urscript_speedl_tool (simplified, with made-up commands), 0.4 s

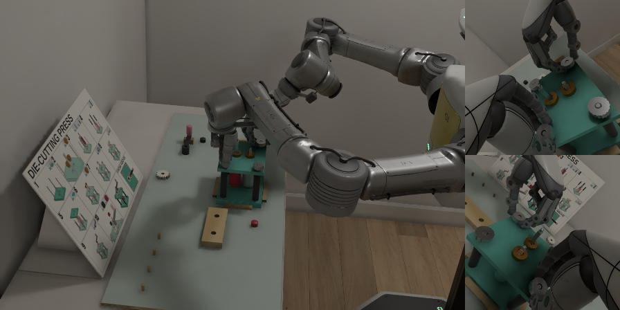R 123 819 1453, 0 100 0, -99 0 -13, 20, tips 16 33 134, 25 70 135, 6 68 134, -11 45 62. L 26 819 1343, 0 100 -1, 2 -1 -100, 20, tips 16 -33 134, 25 -68 135, 6 -69 136, -11 -45 62. Base. Camera 958, 3 51 86, 100 -5 0

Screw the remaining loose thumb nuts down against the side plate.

right: speedl(in_tool([0.002, 0.003, 0.003, 0.00, 0.00, 0.36]), a=5)
right: rq_move(202)
right: set_thumb([-0.003, -0.043, 0.013])
right: set_index([0.006, 0.018, 0.005])
right: set_middle([0.000, 0.015, 0.005])
right: set_ring([0.000, 0.000, 0.004])
left: speedl(in_tool([-0.004, 0.002, 0.002, 0.00, -0.01, 0.36]), a=5)
left: rq_move(201)
left: set_thumb([-0.003, 0.044, 0.012])
left: set_index([0.003, -0.022, 0.006])
left: set_middle([0.000, -0.024, 0.008])
left: set_ring([0.000, 0.000, 0.004])
set_base([0.000, 0.000, 0.000])
